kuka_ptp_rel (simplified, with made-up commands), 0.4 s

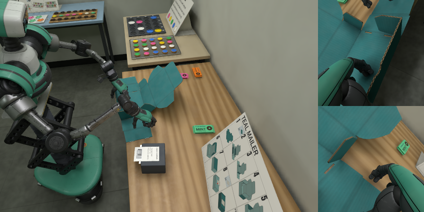R joints 42 31 -25 89 34 -82 14, 586 -236 843, -16 -1 -99, 98 12 -16, 76, tips 15 1 124, 23 92 125, 7 92 126, -10 40 66, -21 39 59. L joints 60 32 -69 104 51 -75 36, 459 14 827, -25 4 -97, -83 50 24, 73, tips 15 -2 125, 24 -89 125, 7 -91 124, -10 -41 64, -21 -39 59. Torso joints 245. Base. Camera 576 -974 1706, 10 71 -70, 99 -16 -3

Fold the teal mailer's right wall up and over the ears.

R: PTP_REL {A1 -0.26, A2 -1.19, A3 -0.84, A4 -3.00, A5 -1.66, A6 1.18, A7 1.17}
R: GRIP(75.8)
L: PTP_REL {A1 0.00, A2 -0.01, A3 0.01, A4 -0.07, A5 0.03, A6 0.03, A7 -0.05}
L: GRIP(72.0)
